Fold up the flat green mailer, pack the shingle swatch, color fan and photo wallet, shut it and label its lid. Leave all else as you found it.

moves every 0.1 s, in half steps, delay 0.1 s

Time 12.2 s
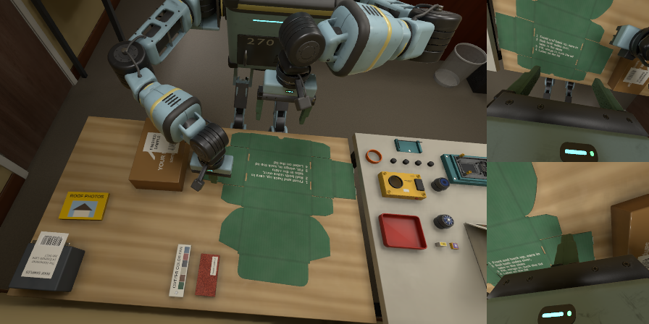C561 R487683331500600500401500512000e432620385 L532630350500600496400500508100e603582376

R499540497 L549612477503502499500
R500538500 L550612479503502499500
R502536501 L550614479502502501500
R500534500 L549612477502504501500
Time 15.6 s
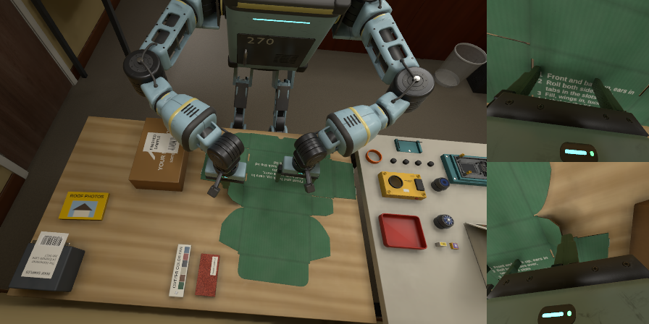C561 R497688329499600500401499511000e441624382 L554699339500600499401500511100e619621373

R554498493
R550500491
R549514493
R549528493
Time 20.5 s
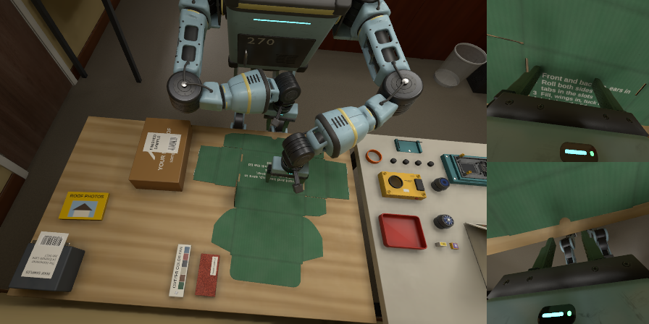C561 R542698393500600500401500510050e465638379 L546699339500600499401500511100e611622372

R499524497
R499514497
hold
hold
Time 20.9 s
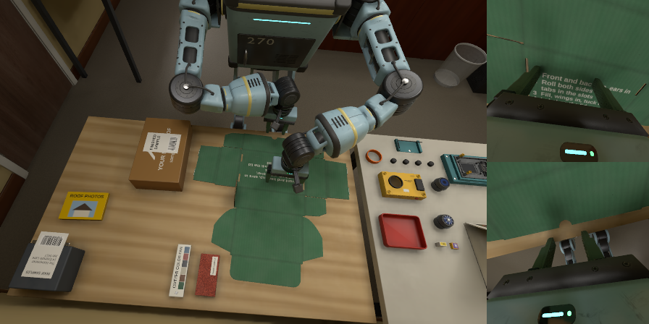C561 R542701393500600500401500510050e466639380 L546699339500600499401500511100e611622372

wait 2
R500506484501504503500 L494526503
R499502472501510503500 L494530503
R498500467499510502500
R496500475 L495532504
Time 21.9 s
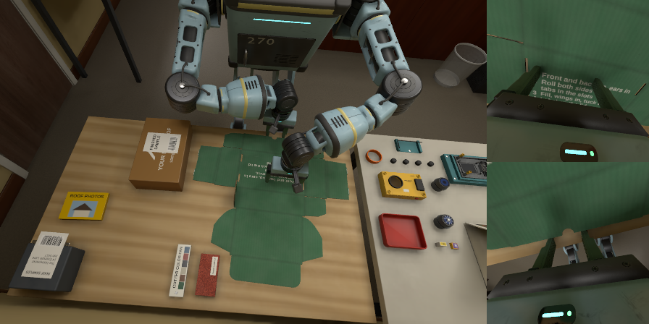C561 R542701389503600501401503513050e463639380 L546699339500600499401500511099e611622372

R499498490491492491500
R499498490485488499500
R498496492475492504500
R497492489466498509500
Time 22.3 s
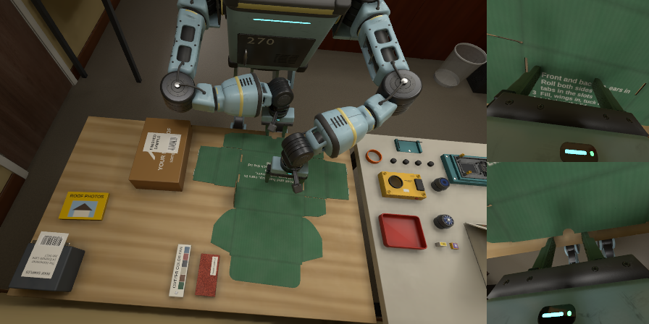C561 R541701389508599493401509506050e460639380 L545699339500600499401500511099e610622372

R498486487461500508500
R499482486459502505488
R493478483461502504500
R488474480469502503476
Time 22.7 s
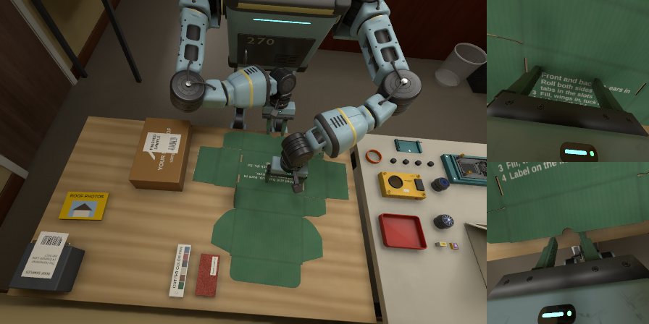C561 R541698388503594466400505505038e466636379 L545699339500600499401500511099e610622372

R478472477482504504500
R474468472494506506476
R465470467506506506500 L501532507503502499500
R458474464514504503500
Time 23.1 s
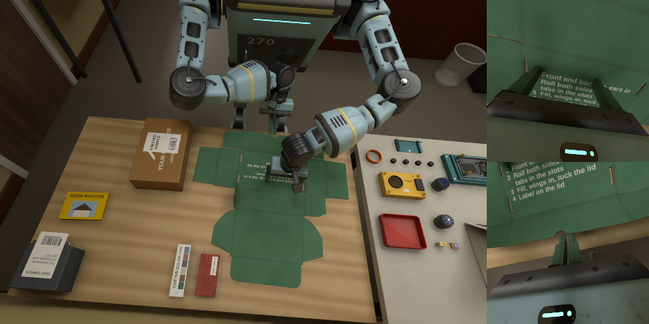C561 R537693385499590457400502508004e467632377 L545699339500600499401500511099e610622372

R447478460521502503500
R442480457530500500500
R439484453533500498500
R443492455534500496500
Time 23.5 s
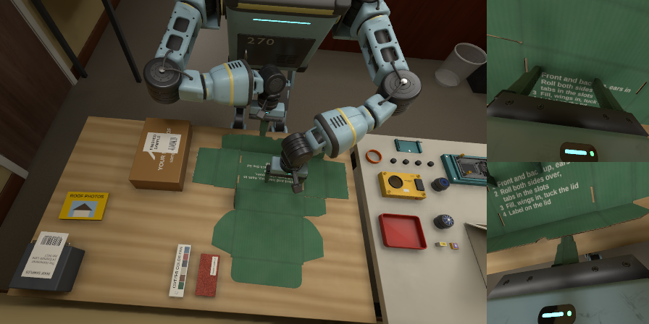C561 R525687377498597475400500509000e452627379 L545699338500600499401500511099e610622372

R456498460530500498500
R468500467523502499500
R482500479514502499500
R492502489
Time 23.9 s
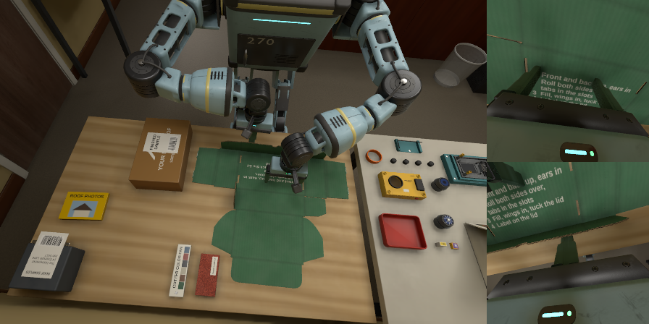C561 R517687370500600495401500510000e440625382 L545699338500600499401500511099e610622372

hold
hold
R495506477503498499500
R491510458505496498500
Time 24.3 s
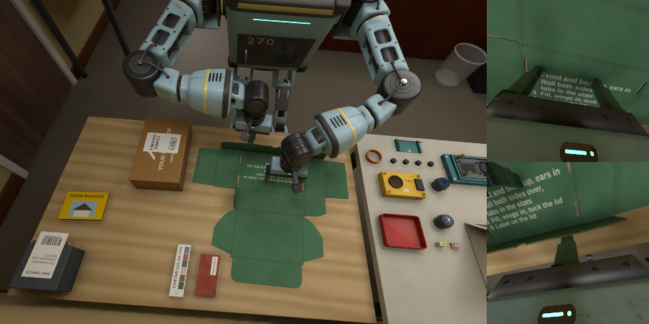C561 R516687370500600497400500510000e440625383 L545699338500600499401500511099e610622372

R491518454504496500500
R496524461
R498530470
R499532477
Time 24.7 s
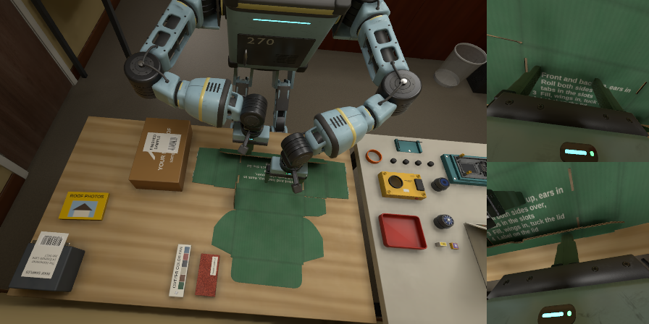C561 R515691362500600500400500508000e440626383 L545699338500600499401500511099e610622372

R499536481
R499542481
hold
R500534488
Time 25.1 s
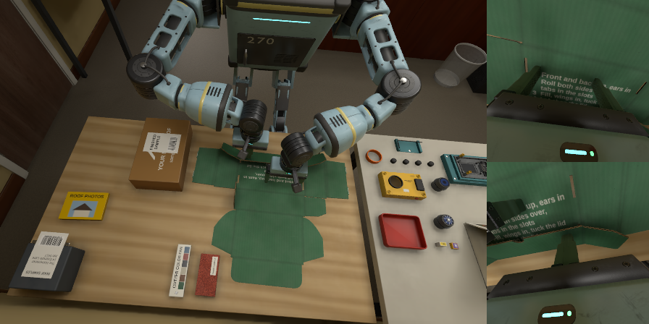C561 R514693360500600500400500508000e441628383 L545699338500600498401500511099e610622372

R499532490
hold
hold
hold
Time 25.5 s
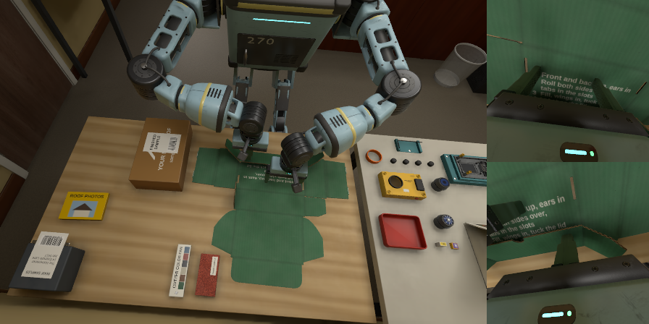C561 R514694359500600499400500508000e441628383 L545699338500600498401500511099e610622372

hold
R500526496
R500530496
hold
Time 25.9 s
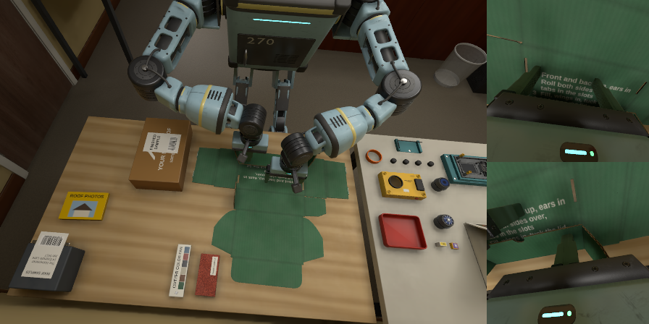C561 R514696358500600499400500508000e441629383 L545699338500600499401500511099e610622372

hold
hold
R500520500
R501506507
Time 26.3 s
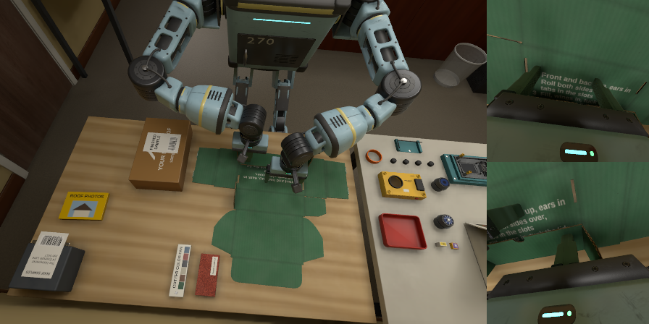C561 R514696358500600499400500508000e441629383 L545699338500600499401500511099e610622372

R500490516
R496476537e486482501
R492466553
R491470566
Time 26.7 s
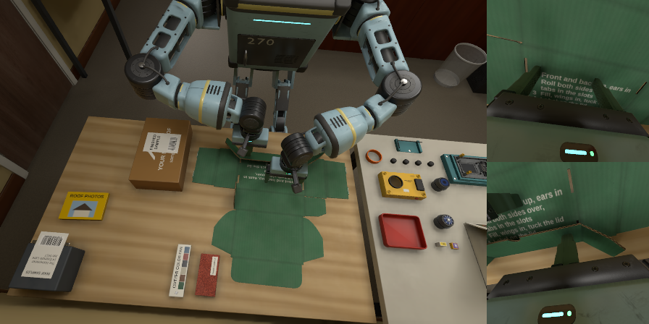C561 R514693362500600499400500508000e440627383 L545699338500600499401500511099e610622372

R492480573
R496490566
R496496553
R498500529
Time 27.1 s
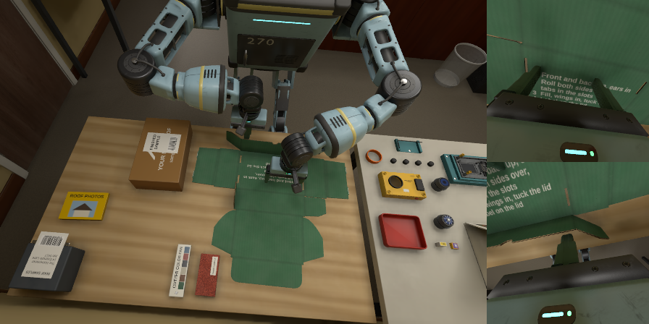C561 R513688377500600499400500508000e436626384 L545699338500600499401500511099e610622372

hold
hold
hold
hold
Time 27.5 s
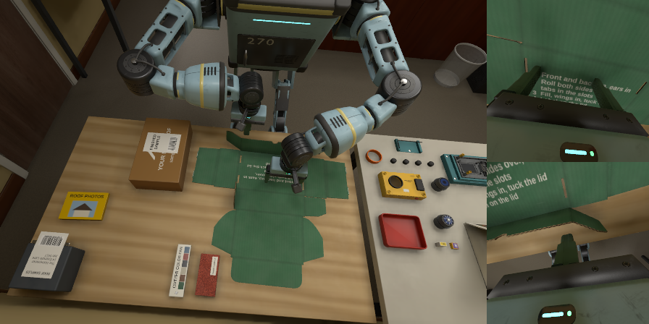C561 R513688381500600500400500508000e435626385 L545699338500600499401500511099e610622372

hold
hold
R500504496
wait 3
R492518510500502500500
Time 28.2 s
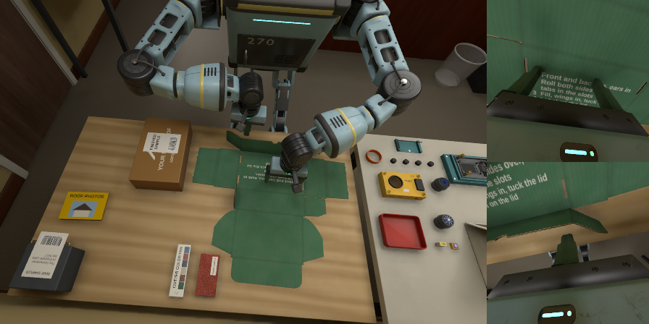C561 R513688381500600500400500508000e435626385 L545699338500600499401500511099e610622372

R482536520
R468548517
R458548506
R451534489
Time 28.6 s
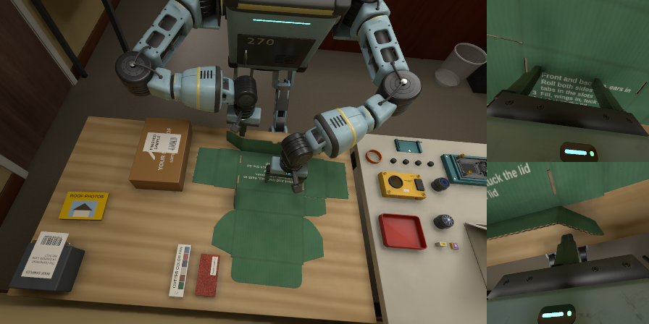C561 R509694384500600499400500509000e432630387 L545699338500600499401500511099e610622372

R449516472
R456506455
R464502444
R479500447
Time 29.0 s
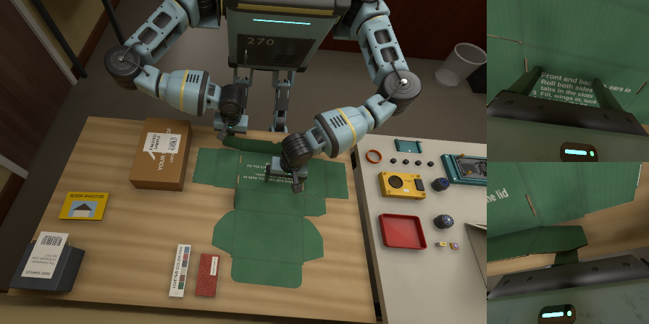C561 R498699378500600500400500509000e423630393 L545699338500600499401500511099e610622372

R490500451e503488495
R501500453
R511500451
R525502454
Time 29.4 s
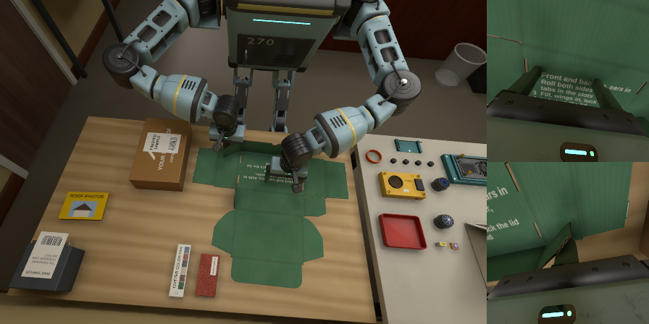C561 R496699368500600500400500508000e423628392 L545699338500600499401500511099e610622372

R535502457500502500500
R540502465
R544500474
R546498486
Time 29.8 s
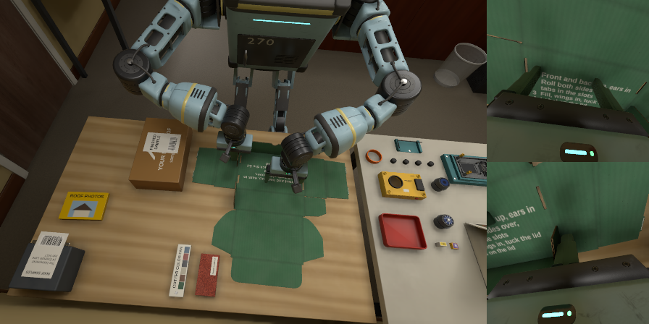C561 R502699360500600500400500509000e431628387 L545699338500600499401500511099e610622372

R546494495
R543494505
R541494513
R538494523
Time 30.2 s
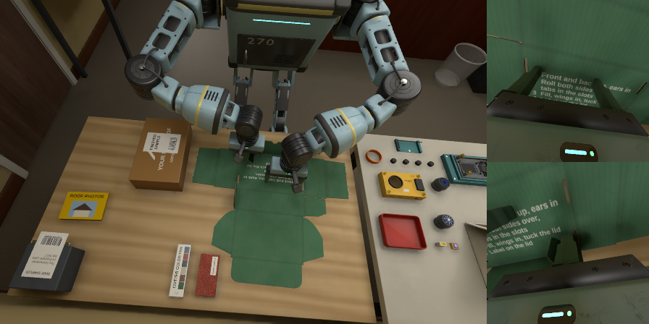C561 R513697360500600500400500509000e439629383 L545699338500600499401500511099e610622372

R532496529
R521498528
R513500523
R507500513
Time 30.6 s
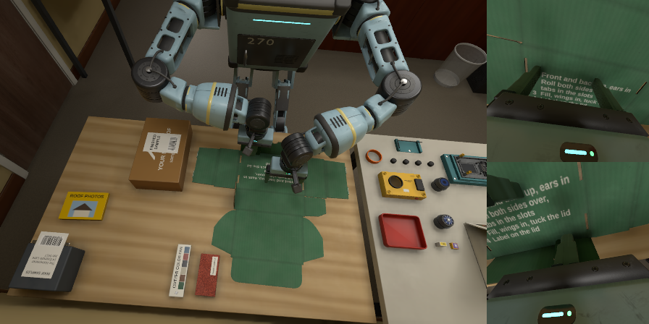C561 R519696365500600499400500509000e444629382 L545699338500600499401500511099e610622372

hold
hold
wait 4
R500502500
R494500481
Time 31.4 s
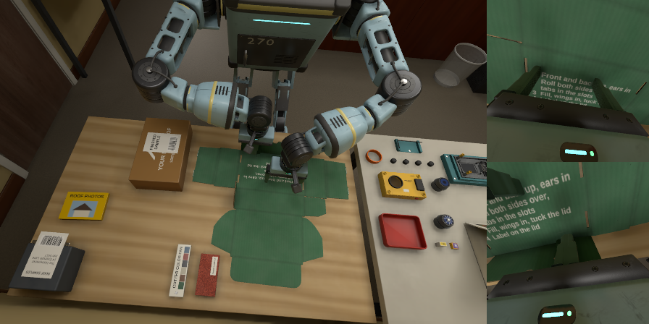C561 R519696366500600498400500510000e444629381 L545699339500600499401500511099e610622372

R483498456
R468496434
R459496425503500499540 L502528505
R456500421510500499540 L502508505
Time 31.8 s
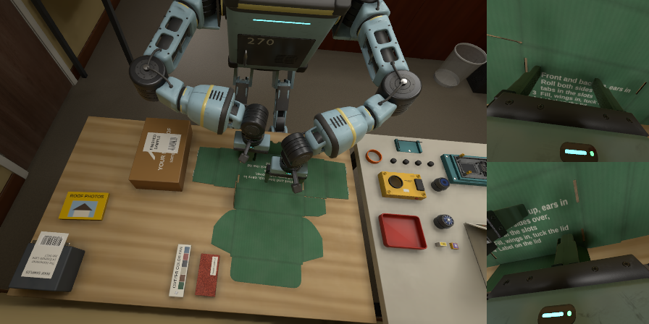C561 R514695356500600500400500509000e443628382 L545699339500600499401500511099e610622372

R459504421517500498540 L505484507503500499460
R470508426522500498535 L520448518502500501460e533460502
R481508435522498498500 L537418529500500500460
R490510440519498499500 L559422546500498500460
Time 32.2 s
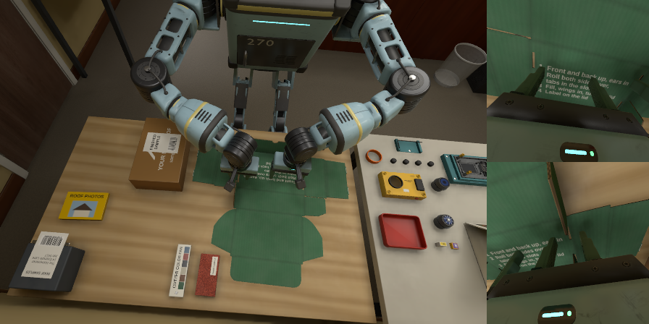C561 R507696341502599511400501510043e444628381 L546694340500600500401500511084e613619372

R494512440513500500500 L575436559500498500460
R496512445512500500500 L579448573500498500460
R497510455510500499500 L570456584502498501460
R498506474 L551470599503498499500
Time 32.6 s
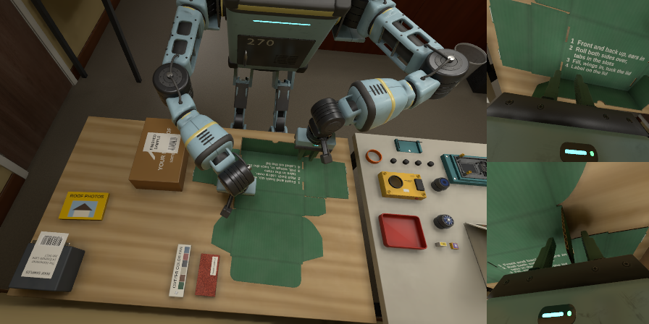C561 R505698328503597525400501509050e459629378 L563679355500600499400500510020e632609378

R498504492 L532490609e547488530
L519518599
L511544579
L507570545
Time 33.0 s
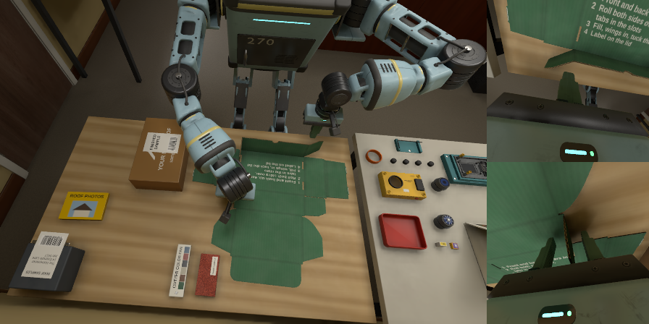C561 R504698326503597525400501509050e464629377 L570679376500600499400500509000e644607384

L504578514
L502572501
L501556498e493526496
L499532497
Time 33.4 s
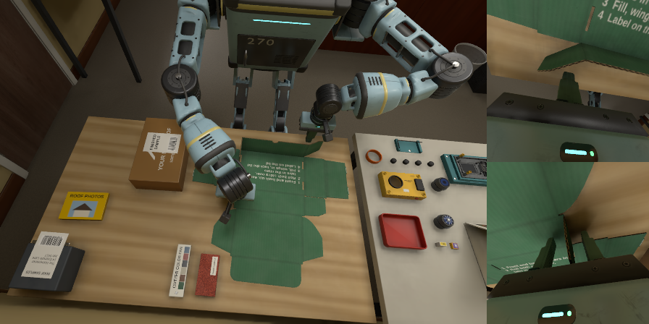C561 R504699326503597525400501509050e464629377 L571694379500600500400500509000e644616384

hold
hold
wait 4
R499500502
hold
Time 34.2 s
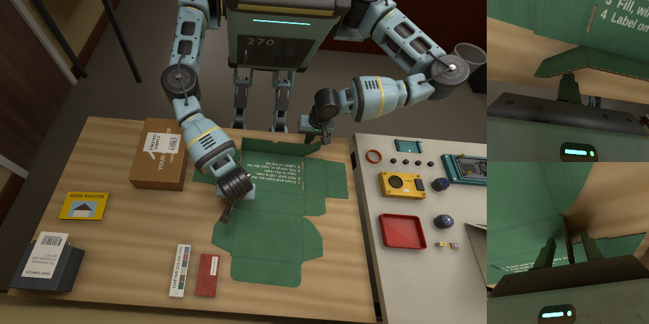C561 R504699326503597525400501509050e464630377 L571697379500600500400500509000e643618384

hold
hold
R497500501502500501460
R495500502502500501460
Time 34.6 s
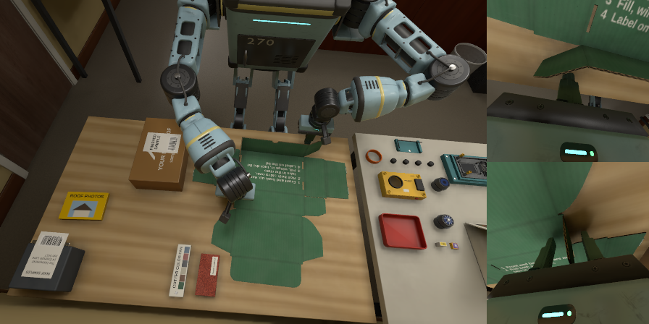C561 R504698326503597525400501509050e464630377 L571697379500600500400500509000e643618384

R495500502500500500460
R497500501 L504500497
L525502484
L545506468500498500500
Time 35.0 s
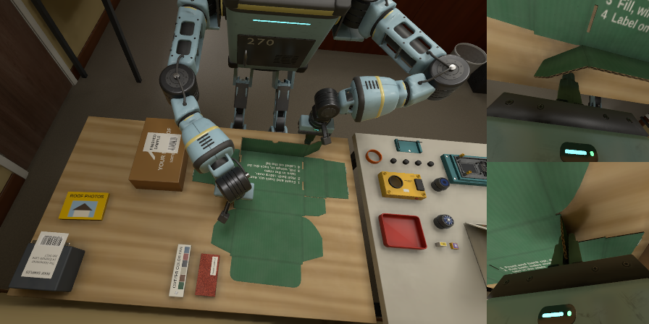C561 R503698326503597526400500509003e463629377 L571697379500600500400500509000e644618384

L545506452
L532502442
L514500446
L503500454
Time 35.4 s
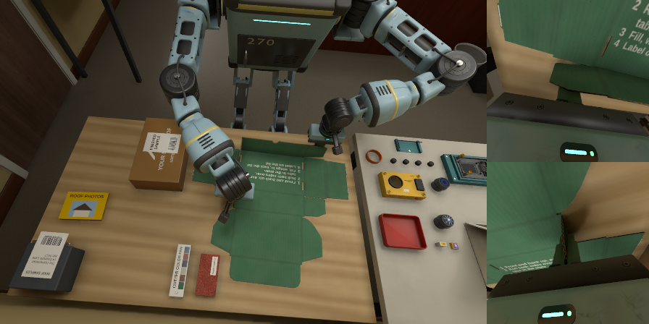C561 R503698326503597526400500509002e463630377 L579697369500600500400500508000e649617388

L493500455
L484500455
L470500459e464494474
L460500465
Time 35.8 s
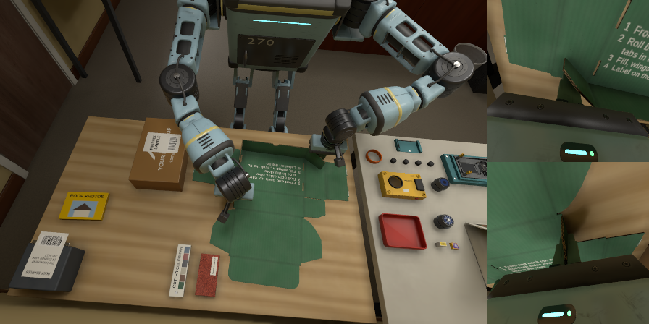C561 R503698326503597526400500510002e463630377 L578697359500600501400500508000e645617385

L455498473
L454498484
L453496495
L454494505
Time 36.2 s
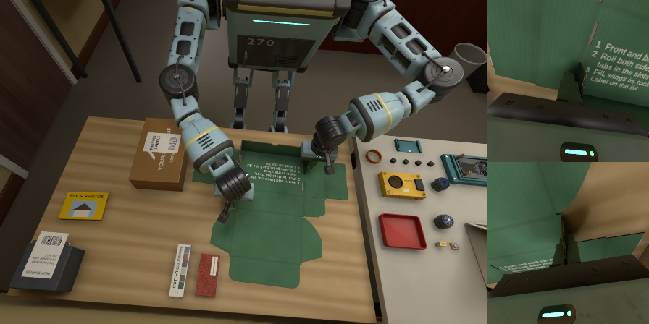C561 R503698326503597526400500509002e463630377 L570697354500600500400500508000e636617379

L458492514
L461492522
L466492529
L472494535
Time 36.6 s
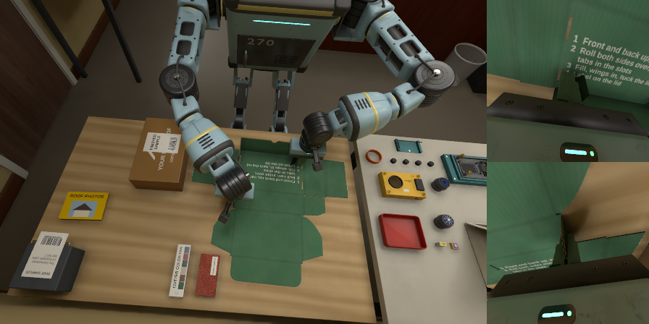C561 R503698326502597526400500508002e463630377 L560696356500600500400500508000e629617376

L482496533
L490498526
L496498516
hold
